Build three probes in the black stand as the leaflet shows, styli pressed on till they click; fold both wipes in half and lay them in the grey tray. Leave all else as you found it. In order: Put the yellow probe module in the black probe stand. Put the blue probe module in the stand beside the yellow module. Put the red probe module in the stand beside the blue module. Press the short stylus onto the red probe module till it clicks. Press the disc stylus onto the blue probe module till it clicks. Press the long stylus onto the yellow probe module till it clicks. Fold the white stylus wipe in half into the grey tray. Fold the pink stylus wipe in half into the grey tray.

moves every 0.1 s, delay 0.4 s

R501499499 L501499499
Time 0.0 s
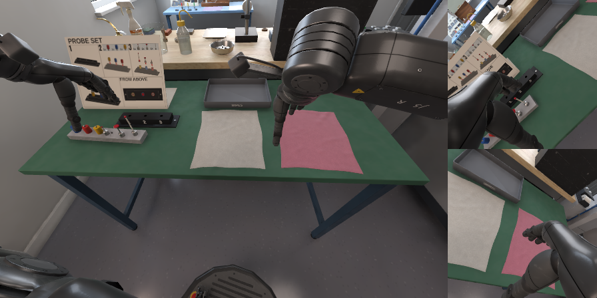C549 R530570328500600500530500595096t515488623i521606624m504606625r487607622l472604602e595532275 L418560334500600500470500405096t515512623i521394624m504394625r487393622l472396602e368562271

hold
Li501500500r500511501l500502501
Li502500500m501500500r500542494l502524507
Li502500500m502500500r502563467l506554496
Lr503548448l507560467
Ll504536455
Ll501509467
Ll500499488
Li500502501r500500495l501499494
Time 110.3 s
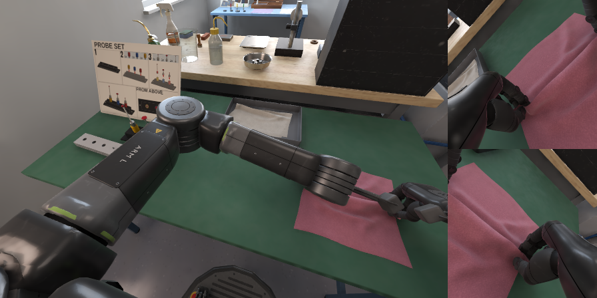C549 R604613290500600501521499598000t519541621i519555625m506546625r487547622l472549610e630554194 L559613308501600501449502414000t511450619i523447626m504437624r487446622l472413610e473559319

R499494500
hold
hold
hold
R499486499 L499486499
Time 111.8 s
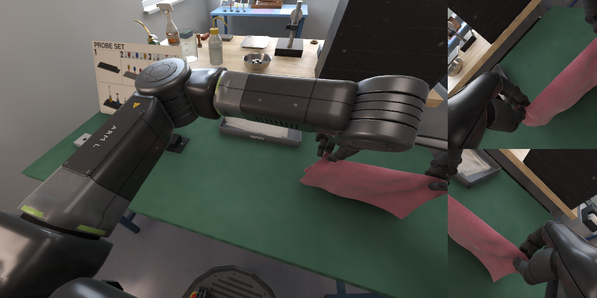C549 R601577293500600502521498598000t519541621i519555625m506546625r487547622l472549610e631549203 L557577310501600501449502414000t511450619i523447626m504438624r487446622l472413610e468538319

R455500536502499499500 L454499535502498500500e452503503
R455500536502499499500 L455499534502498500500
R455499537503498499500 L454499535502499499500
R454499537 L454499535502499499500
R455499537502499500500 L453499535502498499500
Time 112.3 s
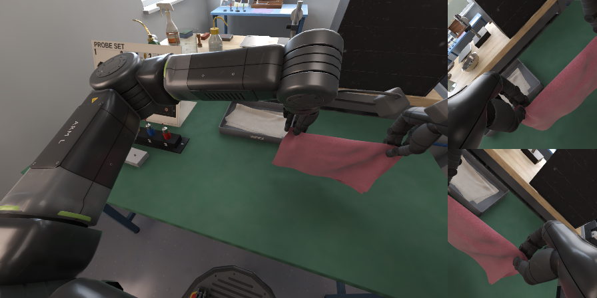C549 R581572311501600504518496598000t519541621i519555625m506546625r487547622l472549610e628544231 L536573327502600504452505413000t511450619i523447626m504438624r487446622l472413610e445540323

R455499537502499500500 L454499535e457507490
R458499538503498499500e466494542 L457500536502498500500e461506489
R466502542504498499500 L466502541503499499500e470506490
R479505547505499499500 L478505545505499499500
R496510548506500498500 L494509547506499499500
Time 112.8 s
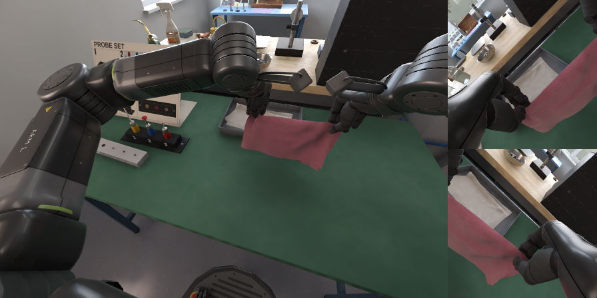C549 R559573330502600507516493598000t519541621i519555625m506546625r487547622l472549610e615541258 L514573345503600507454508412000t511450619i523447626m504438624r487446622l472413610e421544320

R509512548507500498500 L507512547506499498500
R515516545507500498500 L514516545507500498500
R516520543507500498500 L515519542507500498500
R514524539508500498500 L514524538507500498500
R513526536508500498500 L513527535507500498500e518515505
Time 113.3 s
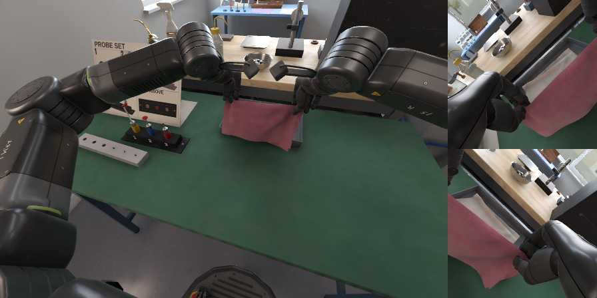C549 R548576353505599513514486598000t519541621i519555625m506546625r487547622l472549610e602542272 L502576368505599514456514412000t511450619i523447626m504438624r487446622l472413610e415548319

R513530533507500499500 L512530533507500498500e518515504
R512530531505500499500 L511529531506500498500
R512530528504500499500 L510530528
R511529526 L510529526502500499500
R510528522 L509527522
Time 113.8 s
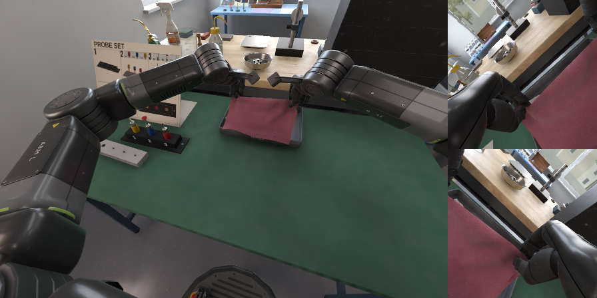C549 R554587375508597524513475596000t519542621i519555625m506546625r487547622l472549610e596551277 L509588389508597524456525414000t511450619i523447625m504438624r487446622l472413610e424556321

R508526517 L508525517
R506523512 L506522511
R505518507 L504518506
R503510503 L502510502
hold
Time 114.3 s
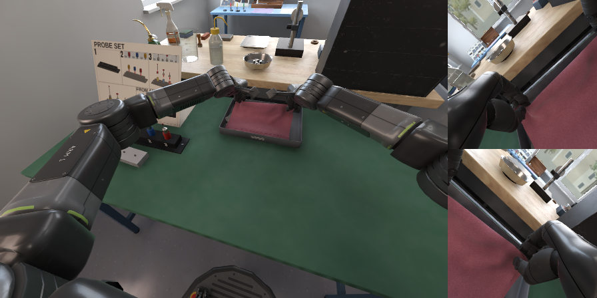C549 R558601388508596528513471595000t519542621i519555625m506546625r487547622l472549610e589557280 L513602402509596528456529415000t511450619i523447625m504438624r487446622l472413610e432562322

hold
R500499498
hold
hold
hold
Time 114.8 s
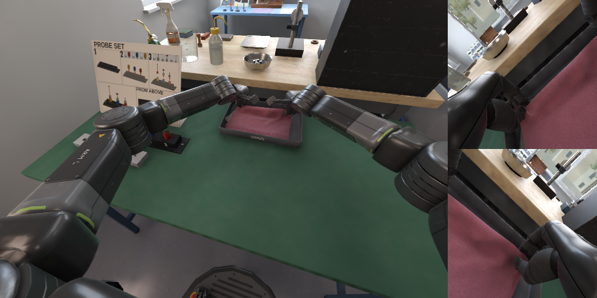C549 R560609392509596528513471595000t519542621i519555625m506546625r487547622l472549610e585562282 L514609406509595528457529415000t511450619i523447625m504438624r487446622l472413610e437566322

R501498498 L501498498
R502498498 L502498498
hold
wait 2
R501497501t499519491i501487494m499494496r500502500l499502500 L501496502t507485493i497515493m501506498r500499500
R502494504t498504498i501498498m498506500r500507500l498510501 L502494505t505502500i498501498m500499499r500492501l501506501
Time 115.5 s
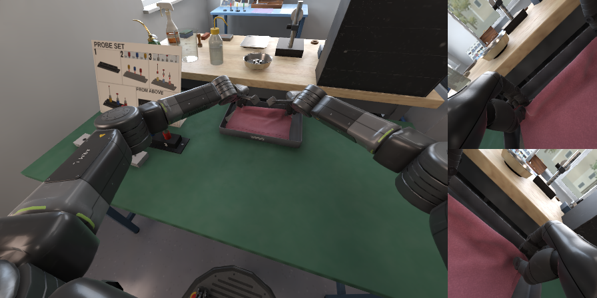C549 R560609392509596528513471595000t519542621i519555625m506546625r487547622l472549610e585562282 L515609406509595528457529415000t511450619i523447625m504438624r487446622l472413610e437566322

R502493506t496486502i501511500m499519501r499525502l499522501 L502493506t504522505i499485500m500492501r500480502l501509500
R502493506t496478503i501512500m499525501r499524500l501523500 L502493506t504529505i499484500m500490501r500486500l501509499
R502493506t497478503i501516501m499519500r500516499l502515499 L502493506t504528504i499481500
R502492506t499489501m499511500 L503493506t501513501i499490500r500496498l499499499
R502493506t500497500m499504500 L502493506t500503500i500496500r500496499l499500499
R502492505i500501500l500501499 L502491505
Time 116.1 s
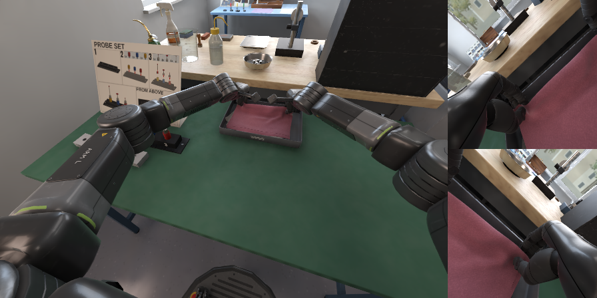C549 R561608394508596528513471595009t517535622i520561624m505558625r487564623l471566611e583561283 L515608408509595528457529415011t514462622i522439625m504433625r487433624l473422611e440565322

R502485501 L501485501l500501500e503490501
R499475496 L499476497
R499465493 L498465493
R498458493 L498458493
R499456493 L499455493
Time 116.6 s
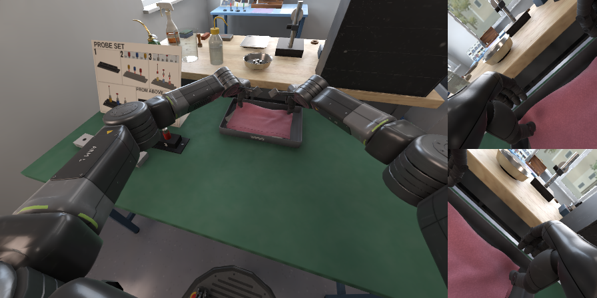C549 R562604397508596528513471595039t515520624i521574625m504573625r487574622l472576609e579559285 L517604411510596528457529415039t515480624i521426625m504427625r487426622l472424609e443562323

R499456492 L498456492
R499458486499500501500 L494458488499500500500
R500460477497500501500t500497500i500503500m500504500r501504500l500504500 L489460481497500501500t500503500i500497500m500497500r500497500l500497500e485479498
R501468463495500501500t500491500i500509500m500509500r501510500l500509500 L480468470494500502500t500508500i500492500m500491500r500491500l501493500e474481496
R502479450492500502500t500486500i500514500m500514500r500514500l500514500 L472479459492500503500t500513500i500487500m500486500r500487500l500487500e465487494
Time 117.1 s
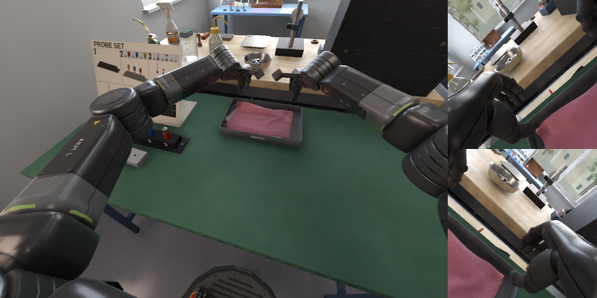C549 R561586395509595528513471595039t515520624i521574625m504573625r487574622l472576609e583549283 L516586409510595528457530415038t515480624i521426625m504427625r487426622l472424609e440553323

R502490442491500503500t500483500i500516500m500516500r500516500l500514498 L467490453491500503500t500516500i500484500m500484500r500484500l500488499e460494492
R502497440490500503500i500512500r500511500l500509498 L465497451491499503500t500513500i500488500m500488500r500488500l500492498e458497489
R503500440490500503500i500506500m500506500 L465500452490499503500l500494498e461499488
R504499442490501503500l500502499 L465499454490500503500e465497487
R504499445490501503500r500501500 L467499456490500503500e468497486
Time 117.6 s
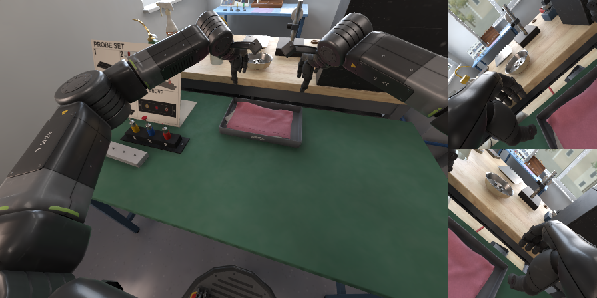C549 R562571378506598521514478597062t515509624i521585625m504585625r488586622l472590609e597540275 L506571395507598521456522413060t515490624i521415625m504415626r487415622l472412609e425545321

R503500450490500503500 L470499460490500503500
R502506464492500502500 L479506471493500502500
R502512479 L488512484496500502500
R501511492 L496511494497500501500
R501504498499500501500 L499504498
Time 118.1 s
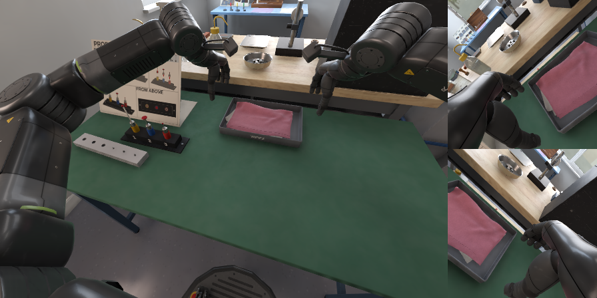C549 R563570349502600506515494599080t515499624i521594625m504594625r488595622l472595607e611539262 L489571372502600506456506410079t515501624i522406625m504406626r487406622l472405607e406544314

R500500499
hold
hold
L507503507502499499500t500495500i499505500m500505500r500505500l500505502
L514508515504499499500
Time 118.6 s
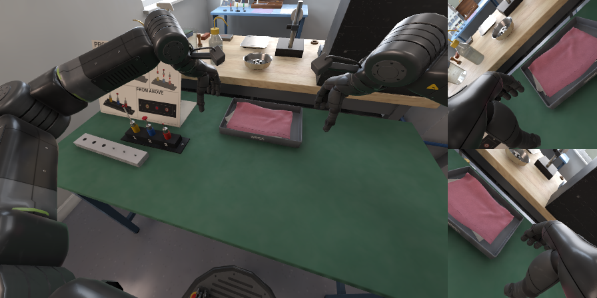C549 R563574342500600500515500599080t515499624i521594625m504594625r488595622l472595607e613540260 L484574366500600500456500410079t515501624i522406625m504406626r487406622l472405607e403546313

L520513522506498498500t500495500i500505500m500505500r500505500l500505501
L523515526507498498500t500495500i500505500m500505500r500505500l500505500
L525516528508498498500t500495500i500505500m500505500r500505500l500504500
L525516528508497497500t500495500i500505500m500505500r500505500l500505500e523508510
L526516528508497497500t500495500i500505500m500505500r500505500l500506500
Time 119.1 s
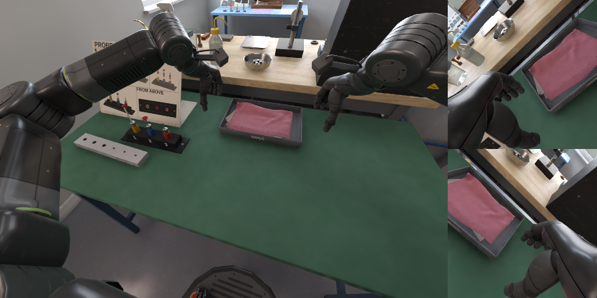C549 R563574342500600500515500599080t515499624i521594625m504594625r488595622l472595607e613540260 L488577370501600503457503410071t515496624i521411625m504410626r487410622l472410609e407548315

L525515528508497497500t500495500i500505500m500505500r500505500l500505500
L525516528508498497500t500496500i500505500m500505500r500505500l500505500
L525516528508497497500t500496500i500505500m500506500r500505500l500506500
L523518526507498498500t500496500i500505500m500506500r500505500l500505500
L520518523507498498500t500496500i500505500m500506500r500505500l500505500
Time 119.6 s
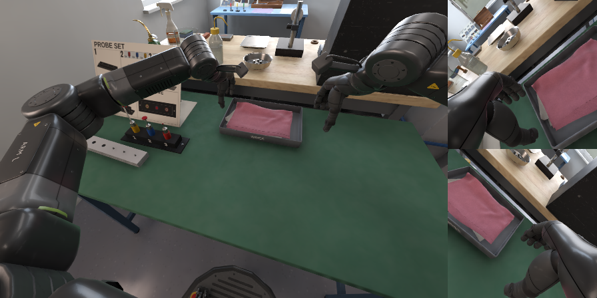C549 R563574341500600500515500599080t515499624i521594625m504594625r488595622l472595607e613540260 L501585385505599515462516409056t515489624i521419625m504418626r487418622l472419609e420552320

L514518519t500496500i500505500m500506500r500505500l500505500e521510503
L510518515503499499500t500496500i500505500m500506500r500505500l500505500e518508502
L507516511t500496500i500505500m500506500r500505500l500505500
L505515508t500495500i500505500m500506500r500505500l500505500
L503509504t500495500i500505500m500506500r500505500l500505500
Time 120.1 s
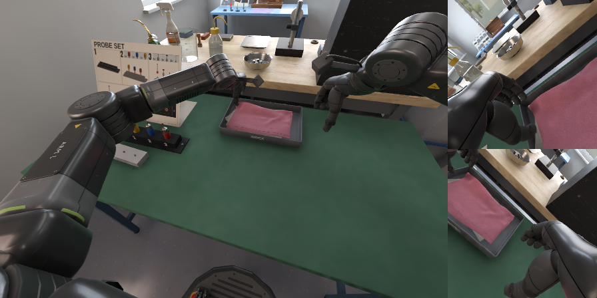C549 R563574341500600500515500599080t515499624i521594625m504594625r488595622l472595607e613540260 L512594399508596527466528410041t515483624i521427625m504428626r487426622l472427609e432559323

L500503501t500495500i500505500m500506500r500505500l501505500
Lt500495500i500505500m500506500r500506500l501505500
Lt500495500i500506500m500506500r500506500l500505500
Lt500495500i500506500m500506500r500506500l500505500
Lt500495500i500506500m500506500r500506500l500505500
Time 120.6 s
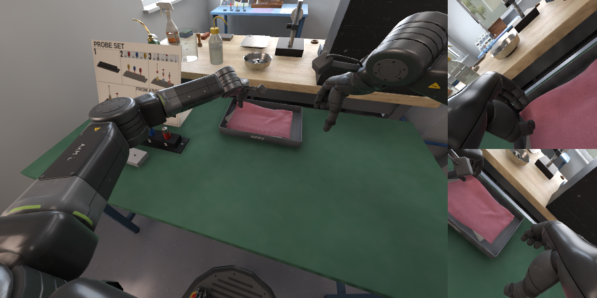C549 R563574341500600500515500599080t515499624i521594625m504594625r488595622l472595607e613540260 L515602404508596528466529410025t515476624i521435626m504437626r487434622l472436609e437561323

Lt500495500i500506500m500506499r500506500l500505500
Lt500495500i500506500r500506500l500504500
L500500499t500495500i500505500
L500504501t500494500
L501510503t499494500
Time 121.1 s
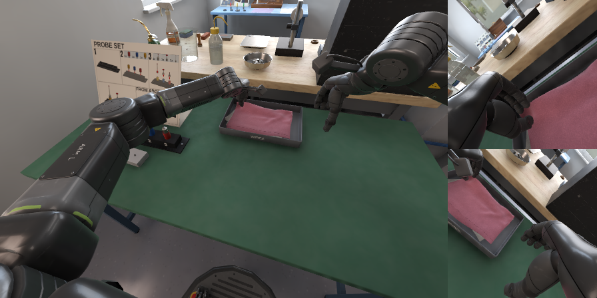C549 R563574341500600500515500599080t515499624i521594625m504594625r488595622l472595607e613540260 L515602404508596528467529410010t515469624i521443626m504446626r487443622l472443609e437561323

L501512505t499494500
L501513505t500496499i500503499m500501500
L501511506t501494498
L502509507t501497499i500503499
L502507508
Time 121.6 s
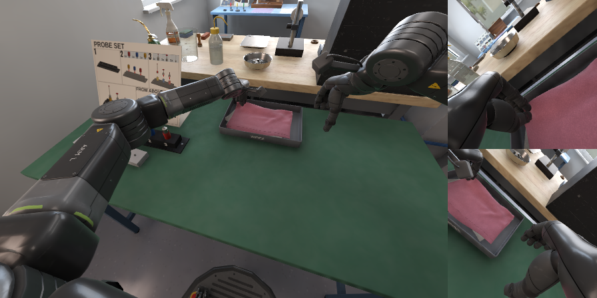C549 R563574341500600500515500599080t515499624i521594625m504594625r488595622l472595607e613540260 L515604405508596528466529410000t515461625i521449626m504450625r487449622l472447609e438562323

L502507507t501493497i499508497m500503499r500504500l500504500
L502507505
L501507503
Lt501493498
hold
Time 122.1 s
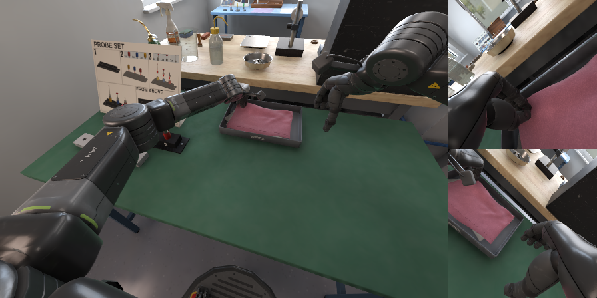C549 R563574341500600500515500599080t515499624i521594625m504594625r488595622l472595607e613540260 L516610409508596528466529410000t515459625i521449626m504450625r487449622l472447609e443565323

hold
hold
L499499500
L498499500
hold
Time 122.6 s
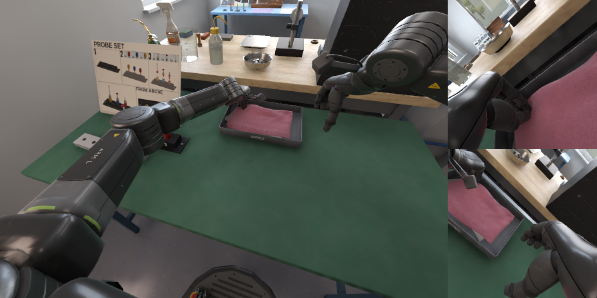C549 R563574341500600500515500599080t515499624i521594625m504594625r488595622l472595607e613540260 L517612411508596528467529410000t514459624i521450625m504452625r487453622l472451609e445566323

hold
L499489498
L499479497t501494498i500506498m500501500
L498469495t501504500i501495501m500491502r499491502l497491503e493484502
L495466491t500522501i502474503m499477502r499476502l498477503e488482502
L489461483499500500500t501530501i501467501m500463500r499463500l500463499e478480501
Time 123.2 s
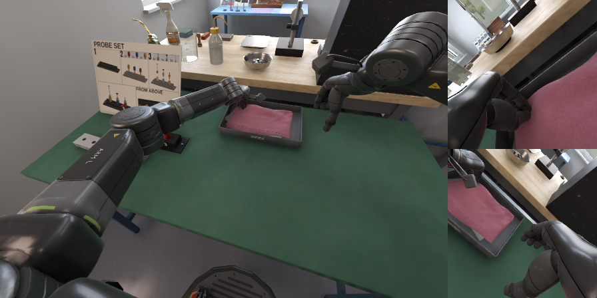C549 R563574341500600500515500599080t515499624i521594625m504594625r488595622l472595607e613540260 L517612411508596528467529410000t514459624i521450625m504452625r487453622l472451609e445566322

L482461474497501501500t500530499i499469499m501473499r500473499l503471497
L475467466494502502500t500518499i498483497r502487498
L470474461492503503500i499490498m500493499r501492498l502494498
L468478459491503503500l501496499
L468478458491503503500e463486490
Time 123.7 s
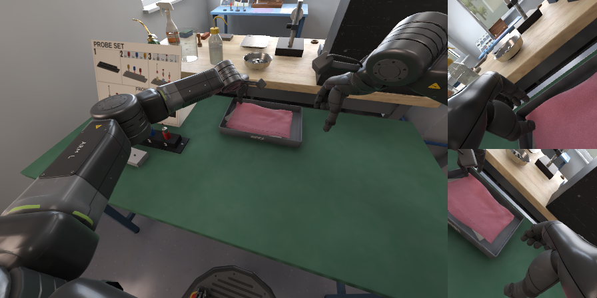C549 R563574341500600500515500599080t515499624i521594625m504594625r488595622l472595607e613540260 L514596406508596528467529410045t515483626i522425629m503422627r486422624l470420611e439559323

L469478458490503503500m500499500l500499500e466485489
L469479458490503503500e467486487
L470480459491503503500
L472480462492503503500
L478484469493503502500
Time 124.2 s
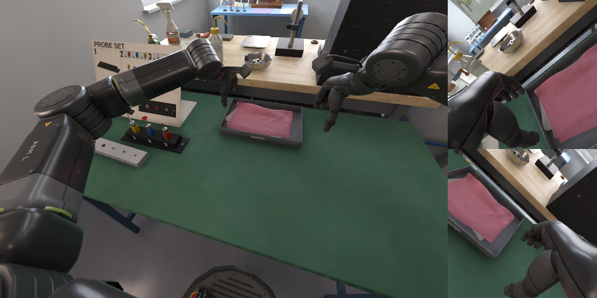C549 R563574341500600500515500599080t515499624i521594625m504594625r488595622l472595607e613540260 L499584386505599515462516409070t515496624i521411626m504411625r487410621l473408608e419552320

L485488479494502502500
L492494488
hold
hold
hold
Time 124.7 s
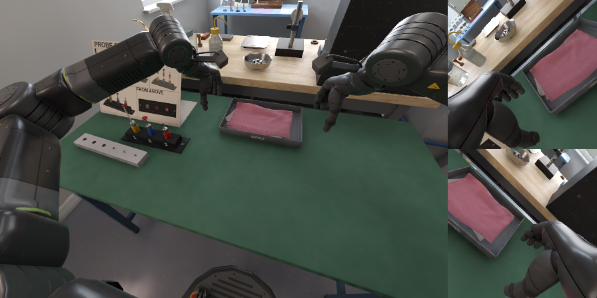C549 R563574342500600500515500599080t515499624i521594625m504594625r488595622l472595607e613540260 L485575367501600502457502410070t515496624i521411626m504411625r487410621l473409608e403546313

hold
hold
L501498499
hold
hold
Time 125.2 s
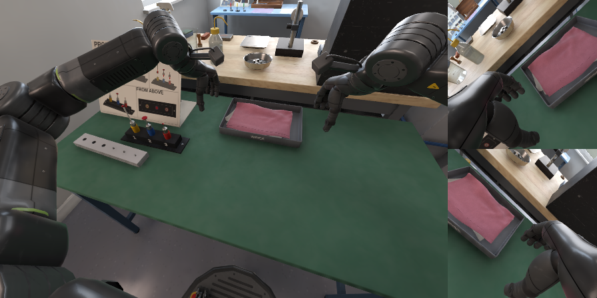C549 R563574342500600500515500599080t515499624i521594625m504594625r488595622l472595607e613540260 L484575366500600500456500410070t515496624i521411626m504411625r487410621l473408608e403546313

hold
hold
hold
hold
hold
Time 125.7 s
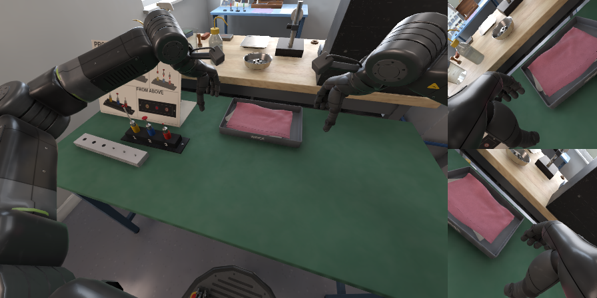C549 R563574342500600500515500599080t515499624i521594625m504594625r488595622l472595607e613540260 L484574366500600500456500410070t515496624i521411626m504411625r487410621l473408608e403546313

done
